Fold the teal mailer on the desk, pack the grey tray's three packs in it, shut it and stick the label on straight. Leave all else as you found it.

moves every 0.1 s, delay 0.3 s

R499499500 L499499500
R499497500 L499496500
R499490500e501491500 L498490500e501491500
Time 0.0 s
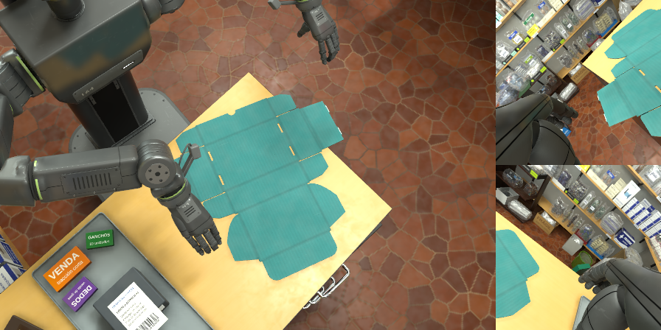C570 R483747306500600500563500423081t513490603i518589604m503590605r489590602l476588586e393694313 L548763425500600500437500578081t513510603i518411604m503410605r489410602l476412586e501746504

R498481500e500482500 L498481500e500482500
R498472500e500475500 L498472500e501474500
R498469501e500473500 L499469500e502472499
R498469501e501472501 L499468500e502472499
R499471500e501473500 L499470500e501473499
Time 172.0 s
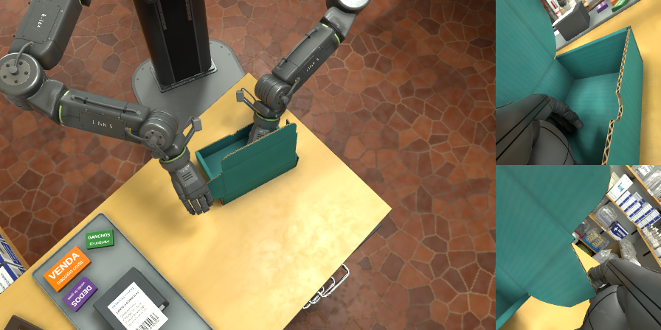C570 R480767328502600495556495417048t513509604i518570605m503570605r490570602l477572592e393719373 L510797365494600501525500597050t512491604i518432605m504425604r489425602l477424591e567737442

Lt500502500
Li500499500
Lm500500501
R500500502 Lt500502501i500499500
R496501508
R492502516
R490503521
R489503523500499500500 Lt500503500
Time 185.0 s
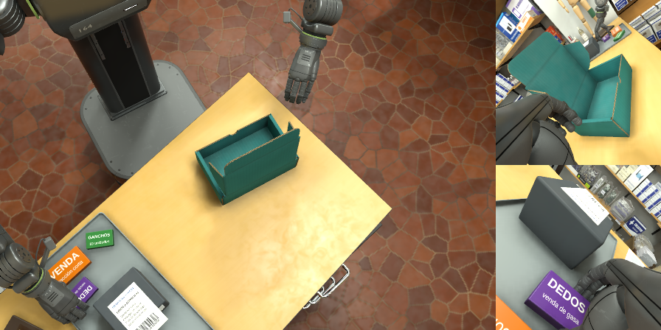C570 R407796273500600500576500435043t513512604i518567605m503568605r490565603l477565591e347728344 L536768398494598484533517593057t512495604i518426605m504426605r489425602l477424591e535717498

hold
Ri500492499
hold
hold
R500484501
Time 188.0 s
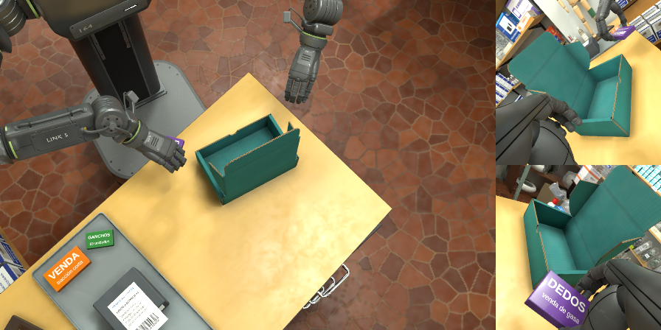C570 R462773356503600499595497469041t512513605i518566605m503567605r489562603l477563591e365718339 L536768398494598484533517593057t512495604i518426605m504426605r489425602l477424591e535717498

R552505510499519499500e560510516
R541506498499521498500e549509517
R529508488499523498500
R522511483499523498500e529504513
R516519481500521500500e525501512
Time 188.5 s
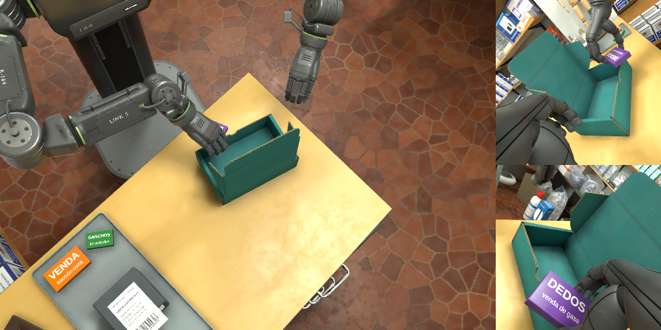C570 R486775365502600498587497451041t512513605i518566605m503567605r489562603l477563591e395722342 L536768398494598484533517593057t512495604i518426605m504426605r489425602l477424591e535717498

R512529483501517501500e522506512
R508537486502512502500
R505540490502507502500
R501536494
R500527497
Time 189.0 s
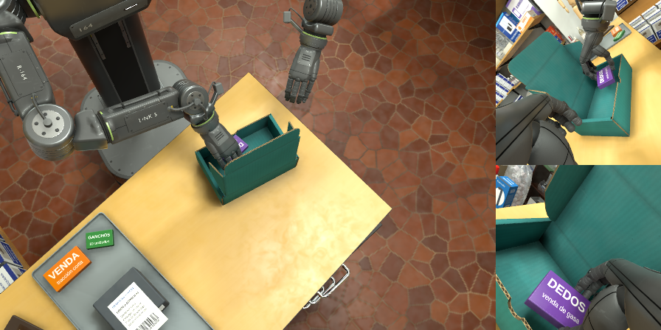C570 R495784359502600498569498428041t512513605i518566605m503567605r489562603l477563591e408724347 L536768398494598484533517593057t512495604i518426605m504426605r489425602l477424591e535717498

R499516499t500512498m500497500
hold
R499502500
hold
hold
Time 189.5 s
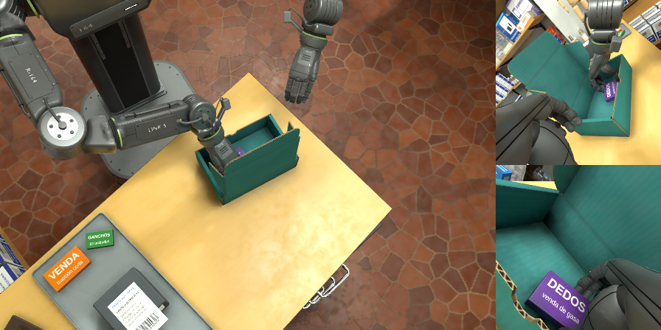C570 R496796357500600500566500425041t512513605i518566605m503567605r489562603l477563591e411732350 L536768398494598484533517593057t512495604i518426605m504426605r489425602l477424591e535717498

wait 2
Rt501509499i499495500m500498500
Rt500503500i500498500m500499500
Rt500499500i500501500m500501500r500501500l500501500
Rt500499500m500501500r500502500l500502500
Rt500498500i500502500m500502500r500503500l500503500
Rt500498500i500502500m500503500r500503500l500503500
Rt500493500i500506500m500506500r500507500l500507500
Rt500493500r500511500l500511500
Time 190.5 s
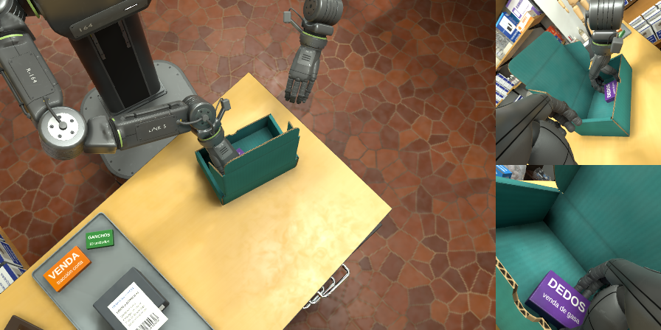C570 R496797357500600500566500425043t512512605i518567605m503568606r489562603l477563591e411732350 L536768398494598484533517593057t512495604i518426605m504426605r489425602l477424591e535717498

Rm500503500l500509500
Rt501498500r500505499
hold
hold
R498486501t500494500i500506500m500506500r500506500l500505498
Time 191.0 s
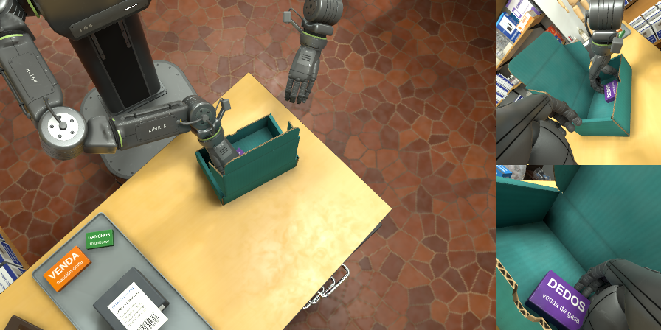C570 R496797357500600500566500425056t512505605i518573605m503574606r489573603l477576591e411732350 L536768398494598484533517593057t512495604i518426605m504426605r489425602l477424591e535717498

R497472503499499499500t500493500i500507500m500507500r500507500l500506498e499482495
R495457505498497498500i500506500
R492451509497494497500
R488458514498488498500
R484469518499482499500
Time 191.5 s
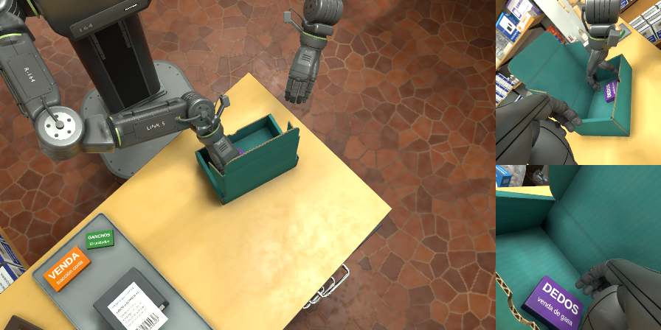C570 R496793357500600500566499425066t512500605i518578606m503579606r489579602l477580590e411730350 L536768398494598484533517593057t512495604i518426605m504426605r489425602l477424591e535717498

R479480519500478500500
R474486517501477501500e472488487
R463490508501477501500e461488485
R452493499501479501500e447488483
R442494488501481500500e434488484
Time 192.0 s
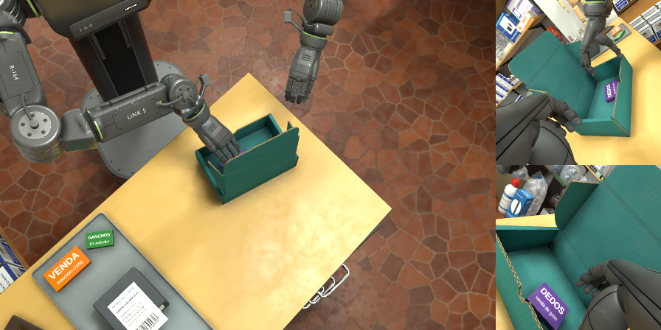C570 R490777364504600497581495442071t513498605i518581605m503581606r489581602l477582589e404721345 L536768398494598484533517593057t512495604i518426605m504426605r489425602l477424591e535717498

R436496481501485500500e428490489
R436496472501490501500e425491494
R439497465501496501500e428492501 Le501499498
R444498458500502501500e435493506
R448499452500507501500e441495510
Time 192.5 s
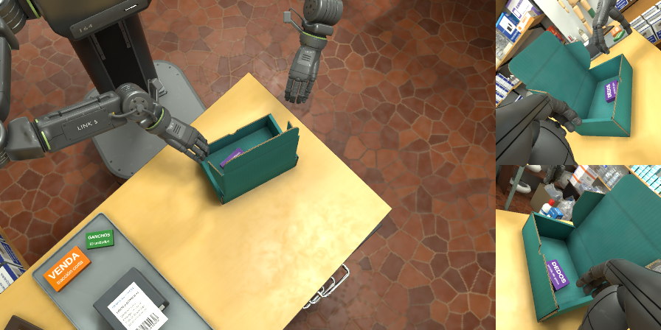C570 R469774361504600499594496467071t513498605i518581605m503581606r489581602l477582589e380716339 L536768398494598484533518593057t512495604i518426605m504426605r489425602l477424591e535717498

R451500449501510501500e445495512
R452500448501511501500
R452499448500511501500
R452500449500511501500
R453499449500511501500
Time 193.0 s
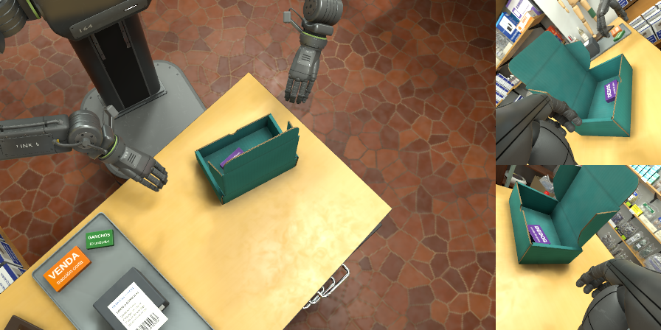C570 R446773342503600499592497461071t513498605i518581605m503581606r489581602l477582589e352713341 L536768398494598484533517593057t512495604i518426605m504426605r489425602l477424591e535717498

R453499449500511501500
R453499448500511501500
R453499448500511501500
R453499449500512501500
R453499449500512501500
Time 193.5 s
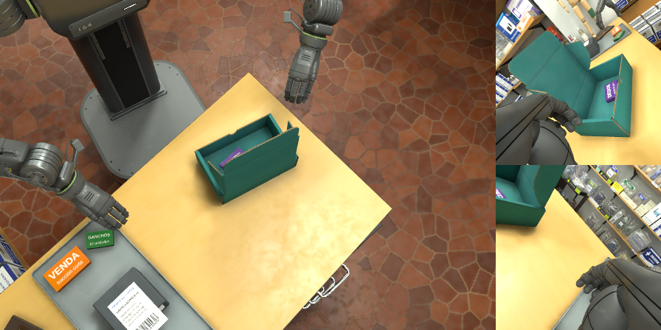C570 R426773320502600500585498447071t513498605i518581605m503581606r489581602l477582589e335713348 L536768398494598484533517593057t512495604i518426605m504426605r489425602l477424591e535716498

R453499449500511501500e491498506 Le500501499
R455499452500510501500
R468499466500507501500
R483499483
hold
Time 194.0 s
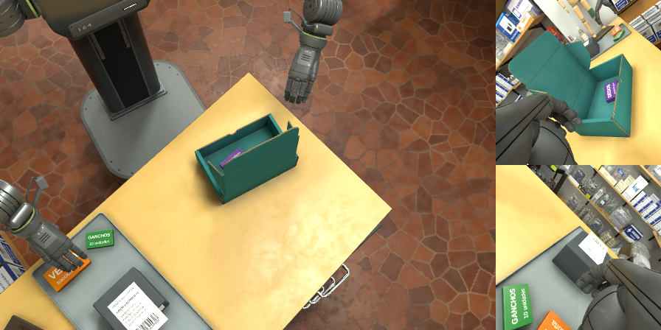C570 R406773298501600500575500434071t513498605i518581605m503581606r489581602l477582589e327714353 L536768398494598484533517593057t512495604i518426605m504426605r489425602l477424591e535716498

R499499500499501500500
hold
hold
hold
R500519501
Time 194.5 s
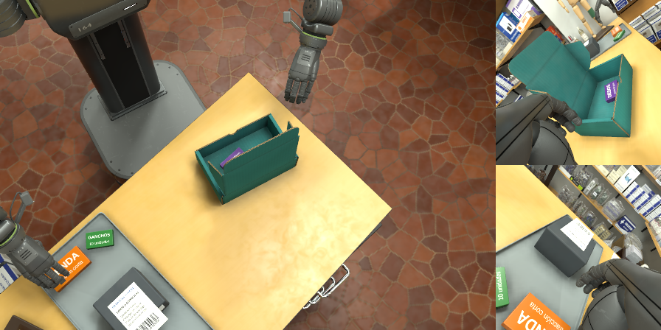C570 R399773291500600500571500430071t513498605i518581605m503581606r489581602l477582589e326713354 L536768398494598484533517593057t512495604i518426605m504426605r489425602l477424591e535716498

R501537501
R500551501500501500500
R500552501
R500544501
R499533502e512507492
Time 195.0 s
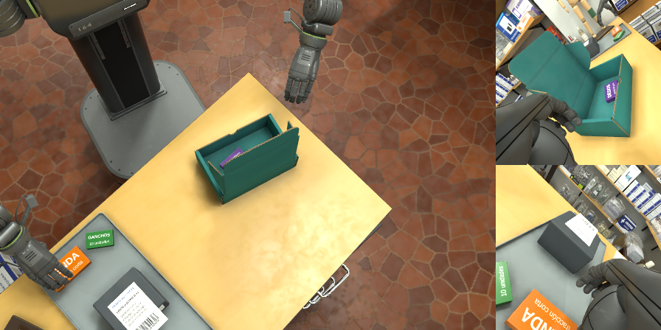C570 R400780291500600500571500430071t513498605i518581605m503581606r489581602l477582589e327715353 L536768398494598484533517593057t512495604i518426605m504426605r489425602l477424591e535716498

R499520502e509503494
Re503501498
hold
R500499500
hold
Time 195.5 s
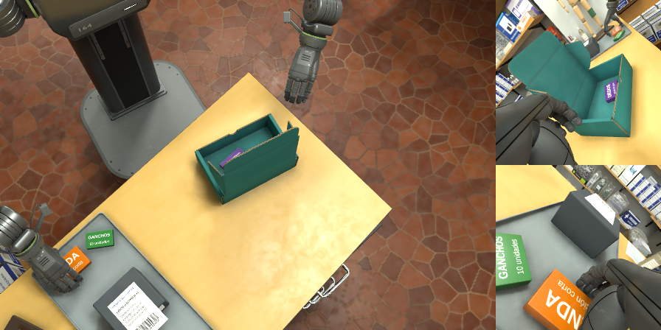C570 R400796291500600500571500429071t513498605i518581605m503581606r489581602l477582589e331719351 L536768398494598484533517593057t512495604i518426605m504426605r489425602l477424591e535717498

hold
Rt500505500i500495500m500495500r500494500l500498501
Rt500510500i500489500m500489500r500488500l500493503
Rt500511500i500489500m500488500r500487500l500491503
Rt500507500i500496500m500494500r500495500l500491502
Rt500504500i500499500m500500499r500496500l500493500
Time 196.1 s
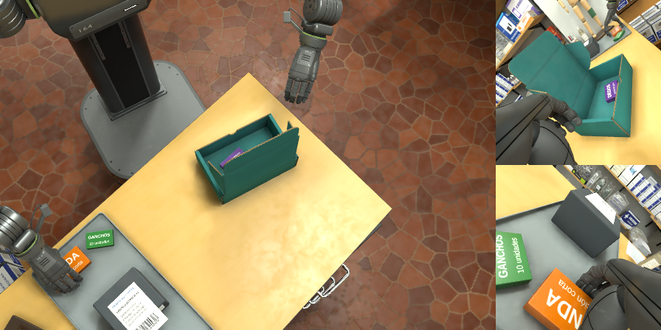C570 R400796291500600500571500429066t513500605i518578606m503579606r489578602l477581589e332719350 L536768398494598484533517593057t512495604i518426605m504426605r489425602l477424591e535717498

Rt500509500i500497500m500500499r500499500
Rt500512500i499495500m500498500
Rt500511499
Rt500511499i500493500m500496500r501498500l500499500
hold
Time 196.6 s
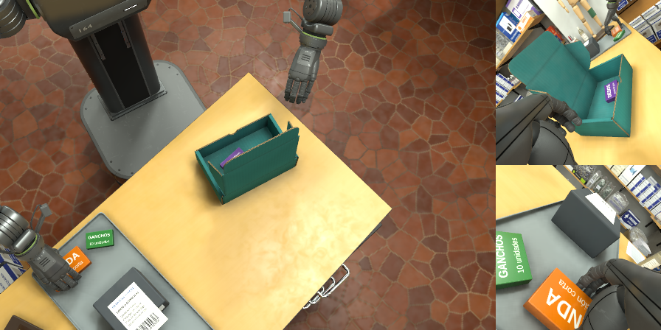C570 R400796291500600500571500429052t513506605i518571606m503572605r489570602l477569592e332719350 L536768398494598484533517593057t512495604i518426605m504426605r489425602l477424591e535717498

Rt499511499i500492499m501495499l500498500
hold
Rt499512499m500496499r500498500
hold
hold
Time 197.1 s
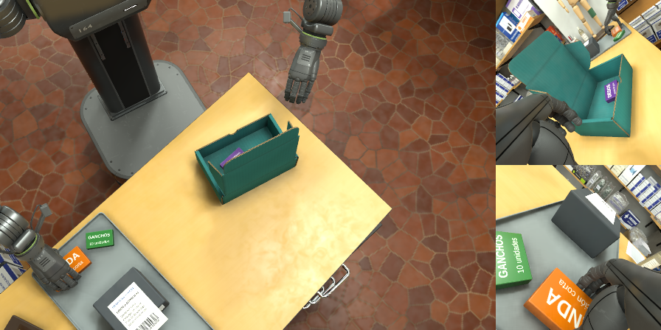C570 R400796291500600500571500429050t513508605i518570605m503571605r490571602l477568591e332719350 L536768398494598484533517593057t512495604i518426605m504426605r489425602l477424591e535717498

R500485501
R500469501
R500451501
R501442503500499500500
R508444511500497500500
R518453522500495500500
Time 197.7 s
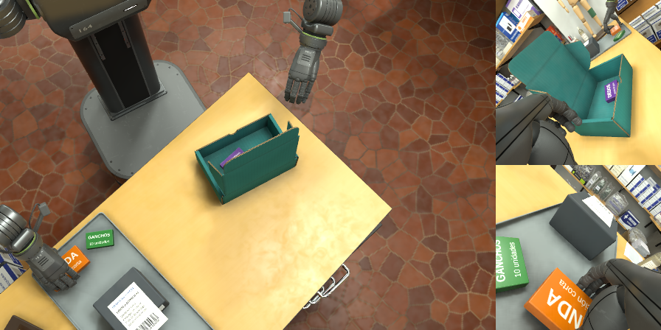C570 R400794291500600500571500429050t513507605i518570605m503570605r490570602l477567591e330718351 L536768398494598484533517593057t512495604i518426605m504426605r489425602l477424591e535717498

R529471534500493500500e501489500
R537486543500491500500
R541497548500490499500
R542501551500490499500
R543502551500490499500
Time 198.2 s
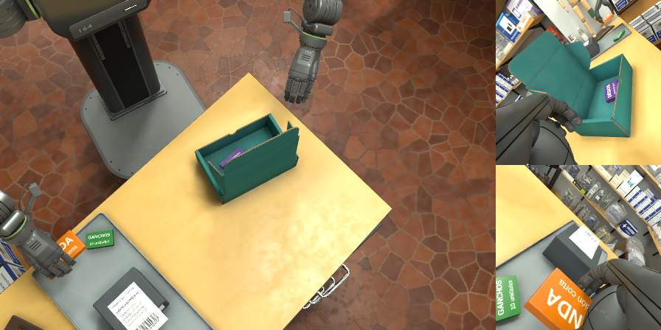C570 R405772297500600499574499433050t512507605i518570605m503570605r490570602l477567591e327713354 L535768398494598484533517593057t512495604i518426605m504426605r489425602l477424591e535717498

R543502551500490499500
R543501551500489499500
R543501551500489499500e531498484
R543502551500489499500e536497483
R543502551500489499500
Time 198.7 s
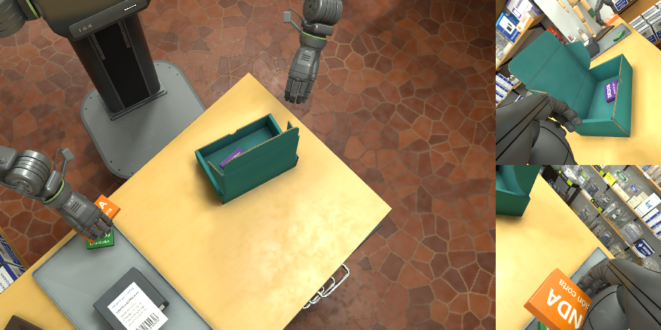C570 R424772318501600499583499444050t512507605i518570605m503570605r490570602l477567591e332712350 L536768398494598484533517593057t512495604i518426605m504426605r489425602l477424591e535717498

R543502551500489499500
R543501551500489499500
R543501550500490499500e548503487
R543501549500491498500e552503490
R547502545
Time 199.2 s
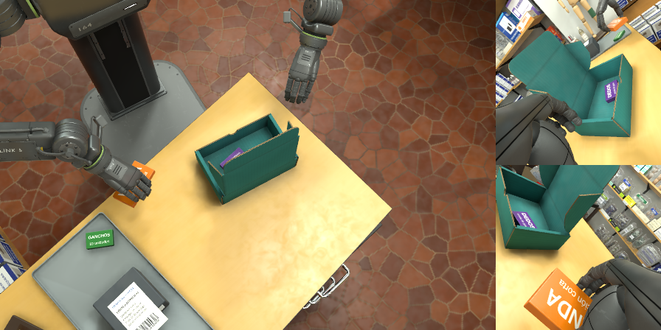C570 R443773339502600499591498458050t512507605i518570605m503570605r490570602l477567591e347712343 L536768398494598484533517593057t512495604i518426605m504426605r489425602l477424591e535716498

R551502539500499499500
R556502533500505499500
R558502527500509499500e573507508
R559503521500513499500
R556504515500516499500
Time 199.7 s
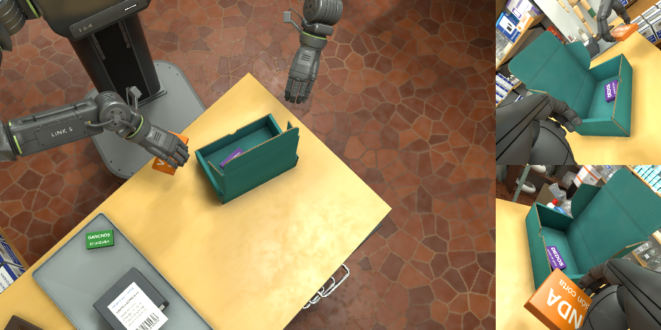C570 R463773359503600499595497468050t512507605i518570605m503570605r490570602l477567591e371714338 L536768398494598484533517593057t512495604i518426605m504426605r489425602l477424591e535717498

R546505503499519499500
R535506492499521498500
R525508484499523498500
R519511480499524499500e525508513
R514515481500524500500e523505513
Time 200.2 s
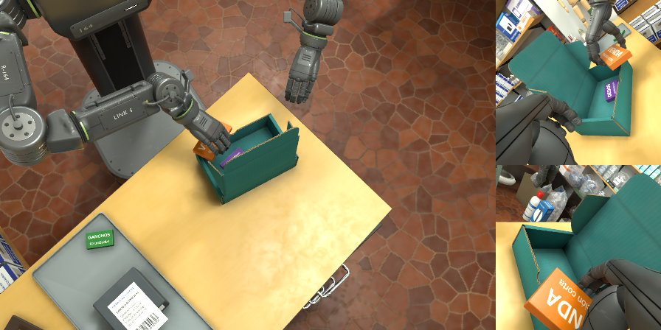C570 R488775367502600498587497451050t512507605i518570605m503570605r490570602l477567591e400718343 L536768398494598484533517593057t512495604i518426605m504426605r489425602l477424591e535717498

R510521484501523501500t501512499i501494500m500497500r499498500e524501514
R506527488502523501500e524501515
R504530490502522502500e523504516
R501528493501516501500e517508513
R500524496501509501500e510511509
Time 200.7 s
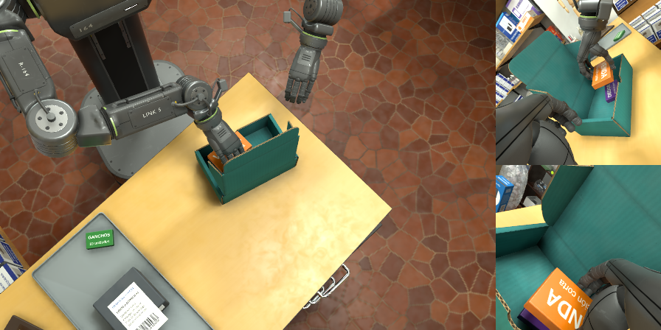C570 R497781360502600498566497425050t513507605i518570605m503570605r489570602l477567591e412721349 L536768398494598484533517593057t512495604i518426605m504426605r489425602l477424591e535717498

R499514499e505509505
R499507500500501500500e503505503
hold
hold
hold
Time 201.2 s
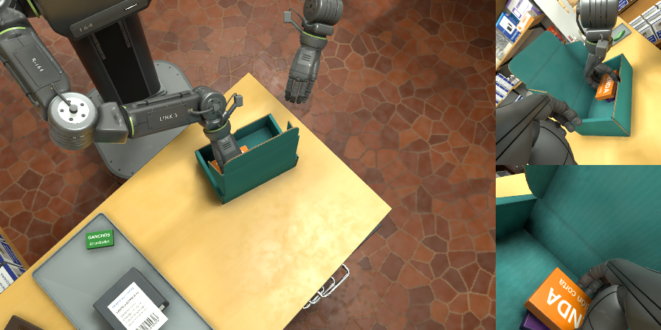C570 R498792357500600501548501412050t513508605i518570605m503571605r489570602l477567591e418724354 L536768398494598484533517593057t512495604i518426605m504426605r489425602l477424591e535717498

hold
hold
R498498500
hold
Rt499512499r501498500
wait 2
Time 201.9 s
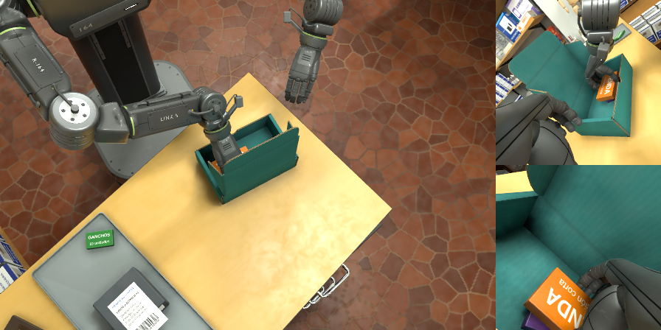C570 R498793357500600500548500412050t513508605i518570605m503571605r489570602l477567591e418724354 L536768398494598484533517593057t512495604i518426605m504426605r489425602l477424591e535717498

Rt500506500i500497500m500498500r500499500
Rt501500500i499500500m500499500r499500500
Rt500499500i500501500m500501500r499501500l500501500
Rt500499500i500502500m500502500r500502500l500502500
Rt500498500i501502500m500503500r500503500l500503500
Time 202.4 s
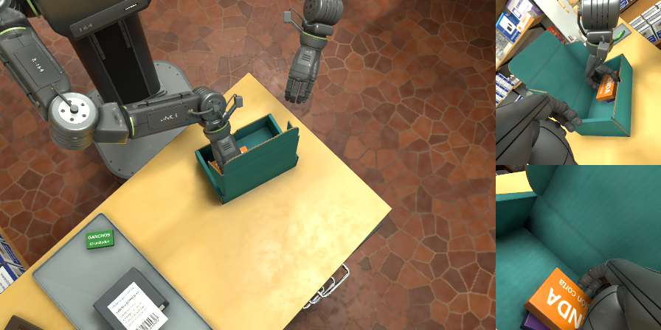C570 R498793357500600500548500412050t513508605i519571605m503571605r489571602l477567591e418724354 L536768398494598484533517593057t512495604i518426605m504426605r489425602l477424591e535717498

Rt500498500i500503500m500503500r500503500l500504500
Rt500494500i500507500m500506500r500507500l500510499
R498500500l500511498
Ri499504500l500507498
hold
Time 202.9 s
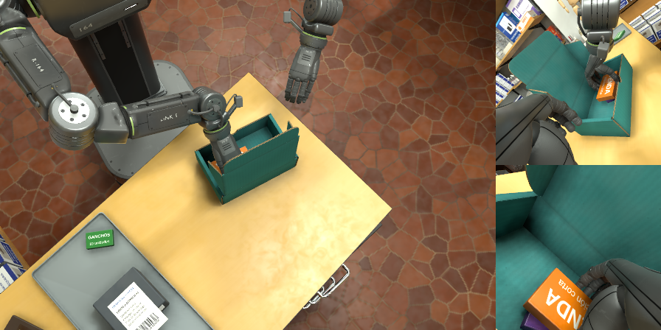C570 R498793357500600500548500412055t513505605i519573605m503573605r489573602l477569591e418724354 L536768398494598484533517593057t512495604i518426605m504426605r489425602l477424591e535717498

Rr501501500
Rt499500500
Rl500499501
hold
Rl500500501
hold
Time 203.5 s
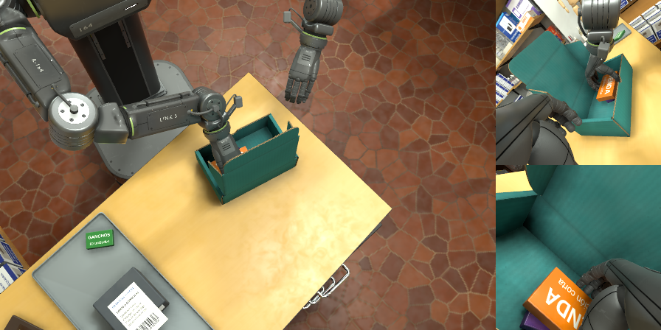C570 R498793357500600500548500412067t513499605i518579605m503578605r490580602l477580589e418724353 L536768398494598484533517593057t512495604i518426605m504426605r489425602l477424591e535717498

R499497501
R499488501499497499500
R498477502499494499500l499502499
R496469504498488498500
R494466506497482498500
R492470510497478498500e482477487
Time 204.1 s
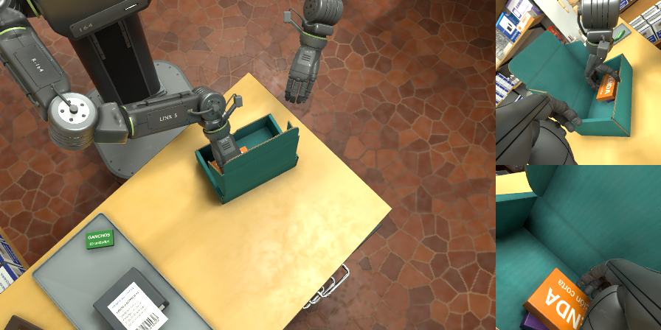C570 R498792357500600500549500413067t512499605i518579605m503578605r490580602l478578590e418724353 L536768398494598484533517593057t512495604i518426605m504426605r489425602l477424591e535717498

R489475513498477499500
R485481517500477500500
R481485519501477500500
R474489518501477500500
R467490514501477501500
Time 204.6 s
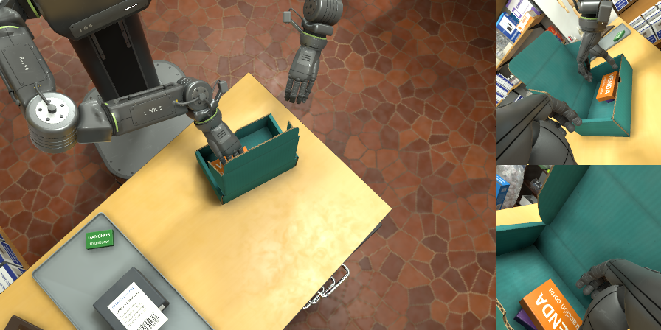C570 R496780360503600496569495428067t512499605i518579605m503578605r490580602l477577591e411715348 L536768398494598484533517593057t512495604i518426605m504426605r489425602l477424591e535717498

R455493502501480501500e455487484
R445494490501483501500e441487483
R438495482501486500500e433489486
R436496477501490500500e427491490
R440498471501499501500e431494495
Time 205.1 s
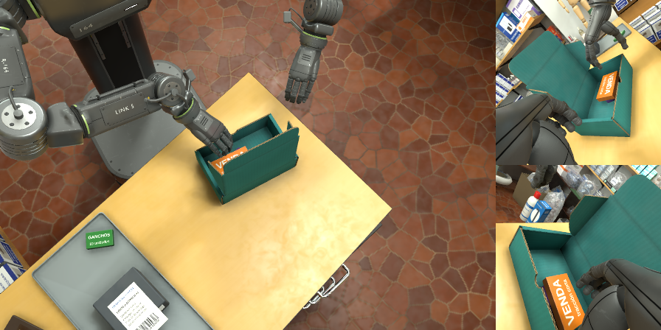C570 R487775367503600498588496452067t512499605i518579605m503578605r490580602l477577591e398710342 L536768398494598484533518593057t512495604i518426605m504426605r489425602l477424591e535717498

R446498466501508501500e439497500
R454499463501516501500e451500503
R461499462501521501500
R465500462500523501500
R466500462500524501500
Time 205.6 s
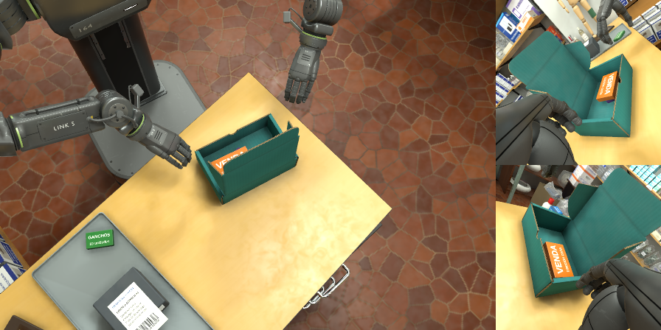C570 R460773356504600499593496464067t512499605i518579605m503578605r490580602l477577591e369707339 L536768398494598484533517593057t512495604i518426605m504426605r489425602l477424591e535717498

R467500462500524501500
R467500463501524501500e476499506
R467499463501524501500
R467499463500524501500
R467499464500523501500
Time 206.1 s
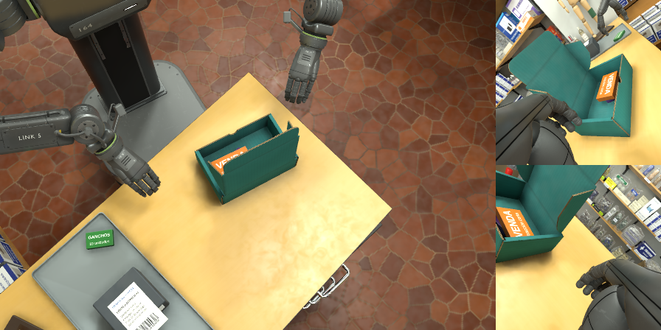C570 R446773342503600499579497439067t512499605i518579605m503578605r490580602l477577591e353708341 L536768398494598484533517593057t512495604i518426605m504426605r489425602l477424591e535717498

R467499464500523501500
R468499464500523501500
R468499463500523501500
R468500463500524501500e491498504
R469499465500522501500
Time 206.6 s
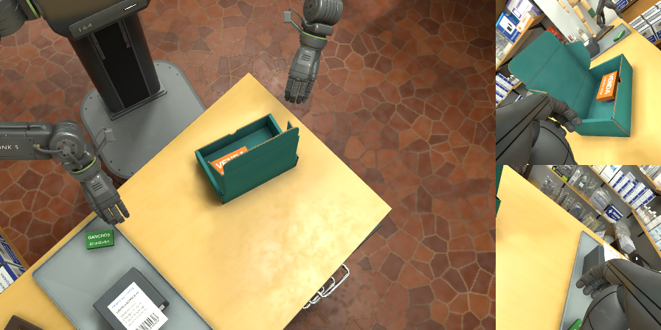C570 R431773326502600500553499415067t512499605i518579605m503578605r490580602l477577591e344709344 L536768398494598484533517593057t512495604i518426605m504426605r489425602l477424591e535717498

R478499476500516501500
R488499488
hold
hold
hold
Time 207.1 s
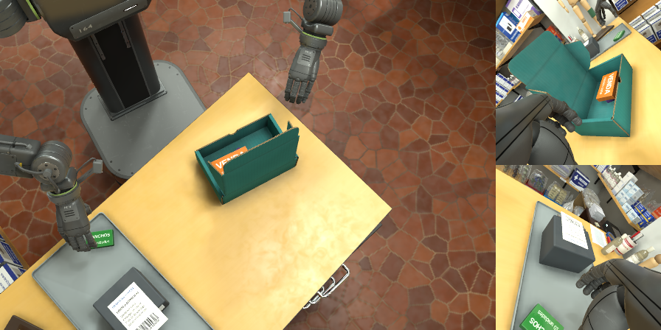C570 R418773310500600500521500402067t512499605i518579605m503578605r490580602l477577591e340709346 L536768398494598484533517593057t512495604i518426605m504426605r489425602l477424591e535717498

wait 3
R500500501
hold
hold
R500499501
hold
hold
R500518501500501500500t500504500i500495500m500495500r500496500l500498501
R501537502500502500500
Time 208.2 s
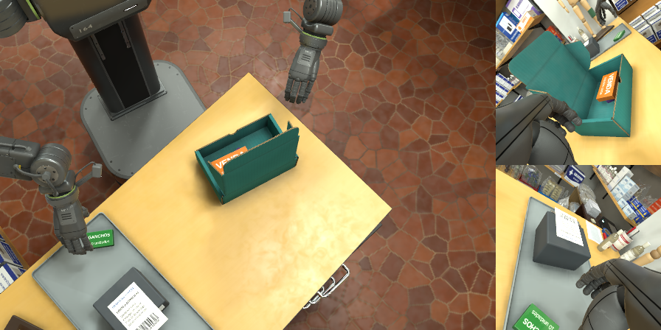C570 R416773308500600500517500401067t512499605i518579605m503578605r490580602l477577591e340709346 L536768398494598484533517593057t512495604i518426605m504426605r489425602l477424591e535717498

R501551502500502500500t500504500i500495500r500495500
R500552501i500499500m500499500e514521495
R499544501t500507500i500497500m500498500e513517495
R498534501t500501500i500499500m500499500e509514497
R499520501t500505500i500496500m500498500e506508498
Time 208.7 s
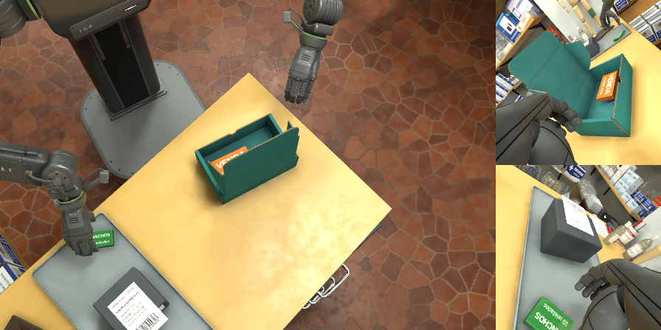C570 R417785309500600500515500401058t512503605i517574605m503574605r490575602l477575592e342713345 L536768398494598484533517593057t512495604i518426605m504426605r489425602l477424591e535717498

R499509501t500498500i500501500m500501500
hold
hold
hold
hold
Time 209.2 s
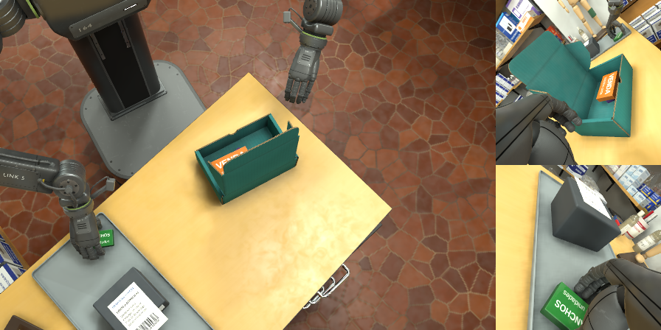C570 R417796309500600500515500401052t512507605i517572605m503573605r490574602l477575592e346718343 L536768398494598484533517593057t512495604i518426605m504426605r489425602l477424591e535717498

Rt500505500i500495500m500494500r500495500l500495500
Rt500511500i500489500m500489500r500489500l500489500
Rt500511500i500488500m500488500r500488500l499489500
Rt500510500i500493500m500495500r500493500l499496500
Rt500498500i500495500m500498500r500495500l500496500
Rt500503499i500499499l500496500
Rt501508498i500496499m501498499r500499500
